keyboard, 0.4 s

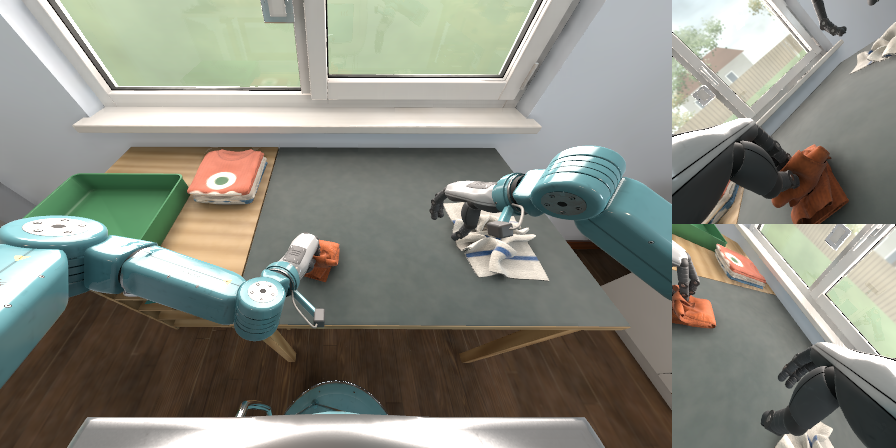R 239 379 300, 0 100 0, -38 0 93, 46, tips 15 16 125, 21 77 125, 4 78 125. L -54 472 276, 11 91 40, -23 42 -88, 3, tips 14 -34 125, 22 -51 126, 5 -53 126. Base. Head 0 52. Camera 1292, 0 78 62, 100 0 0

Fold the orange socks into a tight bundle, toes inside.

L> z93 thumb -5 99 2 index 3 -94 -8 middle -1 -88 -8
